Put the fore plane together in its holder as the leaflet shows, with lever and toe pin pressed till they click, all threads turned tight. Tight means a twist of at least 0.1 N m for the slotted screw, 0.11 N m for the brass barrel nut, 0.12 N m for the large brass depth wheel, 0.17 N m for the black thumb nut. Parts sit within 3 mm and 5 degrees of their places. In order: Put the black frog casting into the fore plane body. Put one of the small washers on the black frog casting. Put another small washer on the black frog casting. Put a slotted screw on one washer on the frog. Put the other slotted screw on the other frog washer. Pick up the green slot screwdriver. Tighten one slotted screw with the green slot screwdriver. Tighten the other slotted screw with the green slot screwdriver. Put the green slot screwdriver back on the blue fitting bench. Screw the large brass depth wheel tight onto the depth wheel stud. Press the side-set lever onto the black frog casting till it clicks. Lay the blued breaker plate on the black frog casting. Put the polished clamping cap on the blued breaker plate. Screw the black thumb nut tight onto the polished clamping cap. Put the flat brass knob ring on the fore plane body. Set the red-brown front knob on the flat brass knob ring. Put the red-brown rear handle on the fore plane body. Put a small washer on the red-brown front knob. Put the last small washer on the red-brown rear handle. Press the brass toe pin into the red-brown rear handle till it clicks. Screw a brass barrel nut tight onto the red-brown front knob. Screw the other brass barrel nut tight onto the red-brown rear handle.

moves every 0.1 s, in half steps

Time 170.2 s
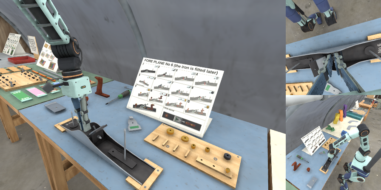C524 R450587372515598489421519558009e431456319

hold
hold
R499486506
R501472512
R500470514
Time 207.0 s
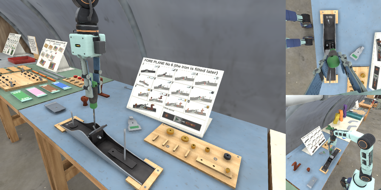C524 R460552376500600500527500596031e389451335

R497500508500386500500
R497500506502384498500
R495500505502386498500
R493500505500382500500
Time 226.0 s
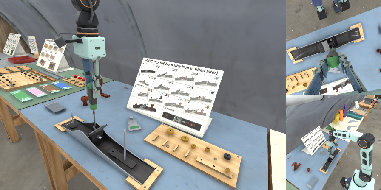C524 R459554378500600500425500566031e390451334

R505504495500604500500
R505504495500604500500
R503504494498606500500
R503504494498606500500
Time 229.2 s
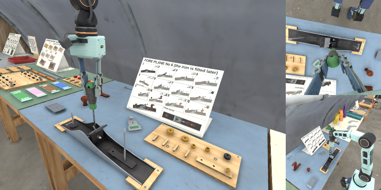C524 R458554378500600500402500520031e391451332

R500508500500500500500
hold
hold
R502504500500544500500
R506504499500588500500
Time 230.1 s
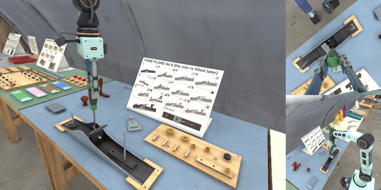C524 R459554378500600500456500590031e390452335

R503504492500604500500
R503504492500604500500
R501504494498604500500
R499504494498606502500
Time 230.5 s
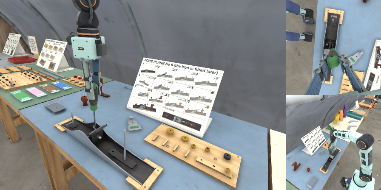C524 R460554376500600500532500595031e388452337

R499504494500606500500
R497504494500606500500
R497504496498604502500
R494504497498606502500
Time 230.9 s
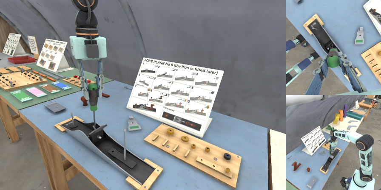C524 R460554375500600500590500544031e386452339

R492506497500606500500e482502518
R492504499500596500500e482504518
R496498502500556500500e491502509
R500492502500508500500
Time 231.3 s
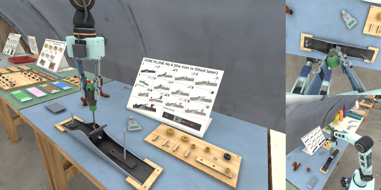C524 R458554374500600500598500481031e382452342

R504490500500452500500
R508492501502406500500
R507496505502386500500
R505498505502384498500
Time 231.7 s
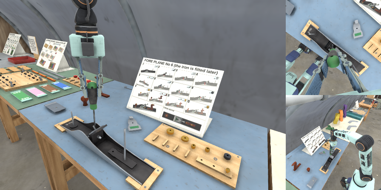C524 R459552375500600500592500539031e385452339

R503500506500386498500
R503500506500386498500
R501500508500382500500
R499500508500382500500
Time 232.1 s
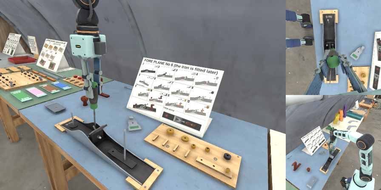C524 R460552376500600500528500596031e388451337

R497500508502384500500
R497500506502386500500
R495500505502384498500
R493500505500382498500
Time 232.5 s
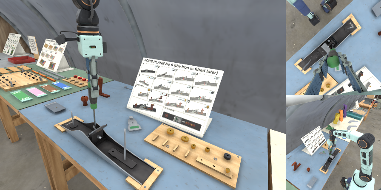C524 R459553378500600500443500582031e390451334

R492500503500382498500
R492500501500394500500
R496500500500430500500
R498502500500472500500
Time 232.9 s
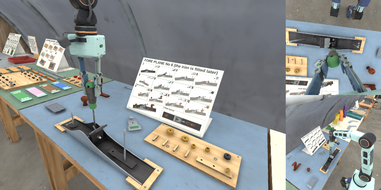C524 R458553378500600500402500522031e390451332

R500508502
R500510500
R500506500500500500500
hold
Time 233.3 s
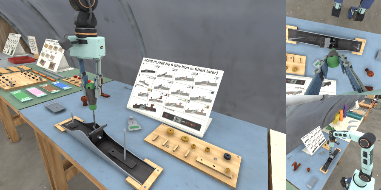C524 R458554378500600500402500520031e391451332

hold
R502504500500544500500
R506504499500588500500
R506504499500602502500
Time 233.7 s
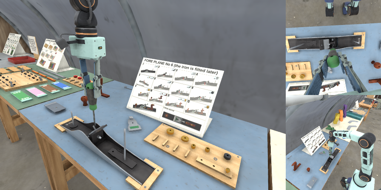C524 R458554378500600500413500550031e390451333

R506504497500604502500
R504504497500604500500
R502504496500606500500e490504517
R503504494500606502500
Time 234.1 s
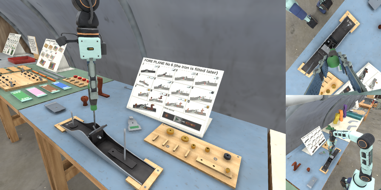C524 R460554377500600500475500597031e389452336

R503504494500604502500
R501504494500606500500
R499504494500604500500
R497504494500606500500
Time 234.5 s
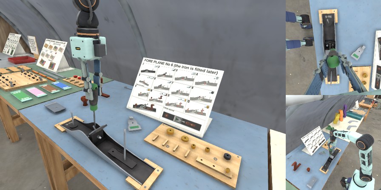C524 R460554376500600500550500587031e387452338

R497504496500606500500
R496504498500606500500
R496504498500608502500
R494504497500606500500
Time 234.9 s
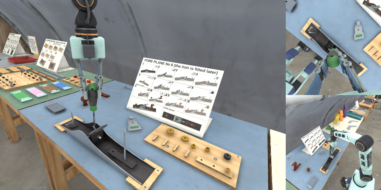C524 R459554375499600500597501525031e385452340

R494504499500598500500
R496498500500558500500
R500492500500508500500
R504490500502450500500
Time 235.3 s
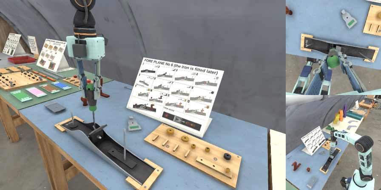C524 R458554375500600500599500483031e383452341

R506492503502406500500
R507498505500386498500
R505500505500384498500
R505498507502384500500
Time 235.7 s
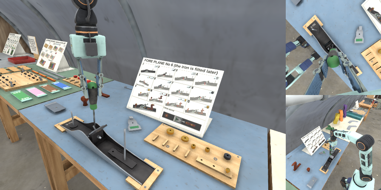C524 R459553375500600500582500558031e386452338

R503498506502384500500
R501500506502386498500
R499500508500384498500
R497500508500384498500
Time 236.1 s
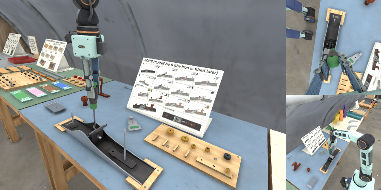C524 R460553377500600500517500599031e388451336

R497500506500386500500
R495500505500386500500
R493500505500386500500e501498494
R492500503502384500500
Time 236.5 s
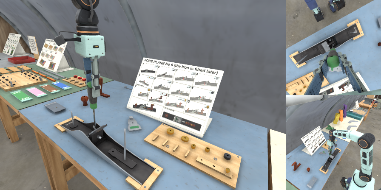C524 R459553378500600500427500568031e390451334

R492500501502390500500
R496502500500430498500
R498502500500474500500
R500506500500494500500
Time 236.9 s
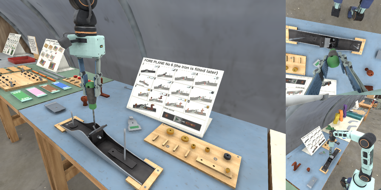C524 R458553378500600500402500521031e390451332

R502510500
R500508500
hold
hold
R500500500
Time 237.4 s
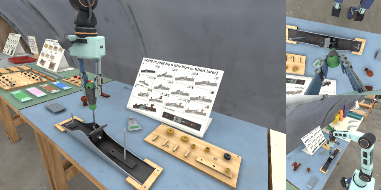C524 R458554378500600500402500520031e390451332

R500496500
hold
R500498498
R500504498
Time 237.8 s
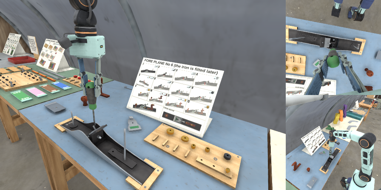C524 R458553378500600500402500520031e390451332

R500510500
hold
hold
hold
R500500500
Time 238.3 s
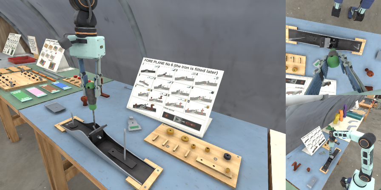C524 R458554378500600500402500520031e390451332

R500494500
hold
R500498500
R500506500
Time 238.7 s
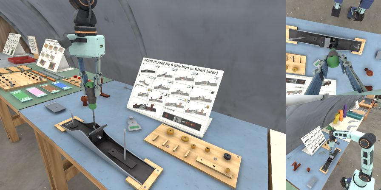C524 R458553378500600500402500520031e390451332

R500510500
R500508500
hold
hold
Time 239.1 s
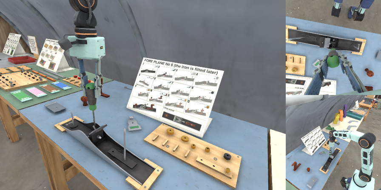C524 R458554378500600500402500520031e390451332

R502506500500532500500
R504508500500564500500
R504508500498568500500
R504508500498560500500
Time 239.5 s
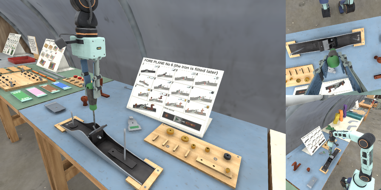C524 R458554378500600500418500557031e390451334

R504508498500556500500
R502508496500556500500
R502508498500556500500
R502508498500552500500
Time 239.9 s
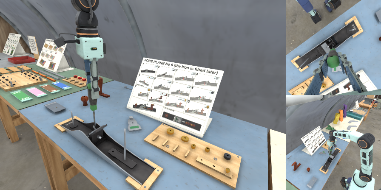C524 R459554378500600500448500585031e390451335

R502508498500532500500
R500508500500514500500
R500508500
hold
R500506500500500500500
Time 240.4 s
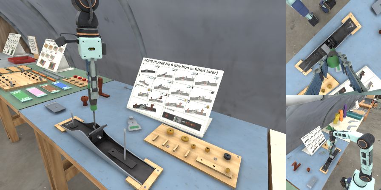C524 R459554378500600500456500590031e389451335

R500500500500494500500
R500492502500488500500
R500480502500488500500
R498470500500490500500
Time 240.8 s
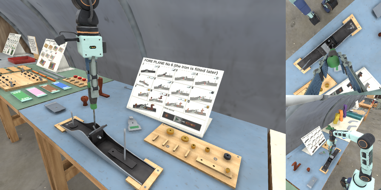C524 R459553378500600500451500587031e389451334

R493474493500476500500
R487482488500458500500
R484492486500444500500
R480502483500438500500
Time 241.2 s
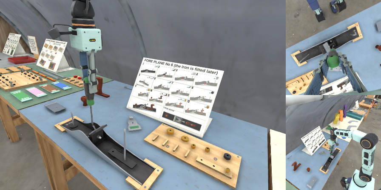C524 R457548376500600500431500573031e387449330

R482504484500444500500
R486502486500458500500
R493502493500476500500
hold
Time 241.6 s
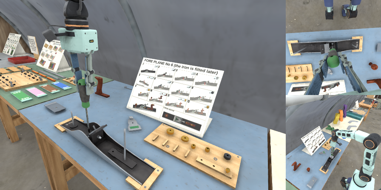C524 R454549373500600500409500542031e385448326

hold
hold
R497508496
R495514491500502500500
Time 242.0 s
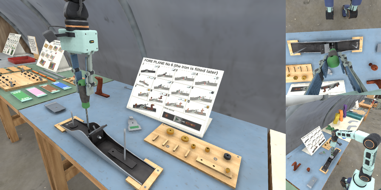C524 R454550373500600500409500541031e385448327

R497514492
R500512496
R500512500
R500510502
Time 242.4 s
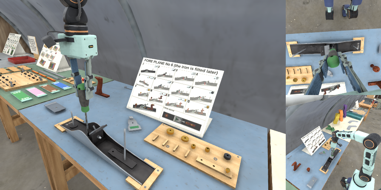C524 R453552372500600500409500542031e385448327

R498508500
hold
R500508500
hold
R500506500
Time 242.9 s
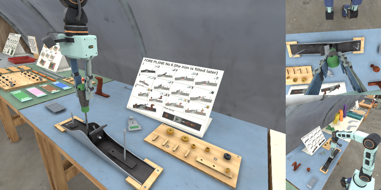C524 R453553372500600500409500542031e386448327

R498500500
R498494500
hold
R500500500
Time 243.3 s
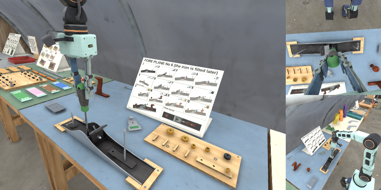C524 R453552372500600500409500542031e385448326

R500506500
R500510500
hold
R500504500
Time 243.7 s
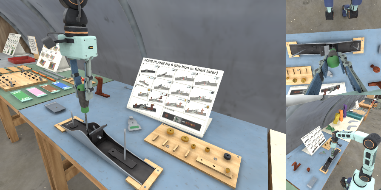C524 R453553372500600500409500542031e386448327

hold
hold
R502504498500544500500
R506504497500588500500
R506504497498602502500
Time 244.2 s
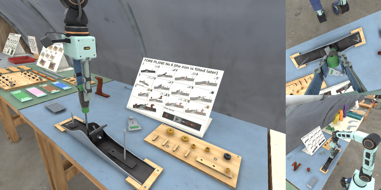C524 R454553371500600500435500576031e386448327

R504504497498604502500
R503504494498604500500e492502513
R503504492500606500500
R501504494498604502500
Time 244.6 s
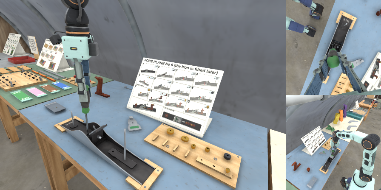C524 R455553370500600500508500600031e385449329

R501504494498606502500
R497504494498606500500
R497504494500606500500
R497504494500602502500
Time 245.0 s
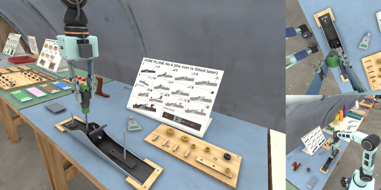C524 R455553369500600500569500572031e383449330

R495504495500606502500
R492504497498606500500
R492504497500606500500
R494504499500604502500
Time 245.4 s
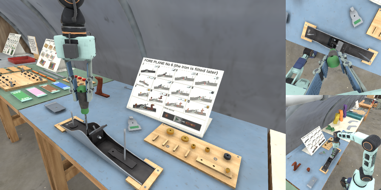C524 R453553367500600500600500491031e381448330

R494504499500598502500
R496504502500562500500
hold
R500504500500504500500
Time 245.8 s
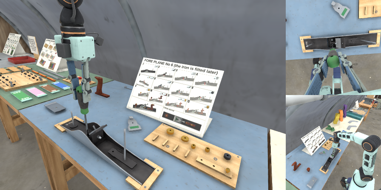C524 R453553367500600500590500456031e380448331

hold
hold
R500498500500498500500
R500492500500488500500
R504490500500446500500
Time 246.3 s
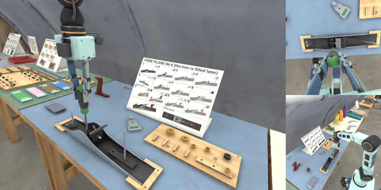C524 R453553367500600500590500457031e380448331

R506492501502404500500
R508498503502388500500
R507498505500386498500
R505500505500384498500
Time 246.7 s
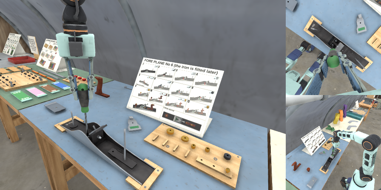C524 R454552368500600500593500536031e382448330

R505500507502384498500
R503500506502382500500
R501500508500382500500
R499500508500384498500
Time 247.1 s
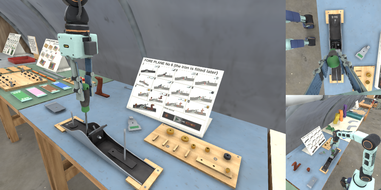C524 R455552369500600500540500592031e384449329

R499500508500384498500
R497498506502384500500
R495500505500386500500
R493500505500384498500
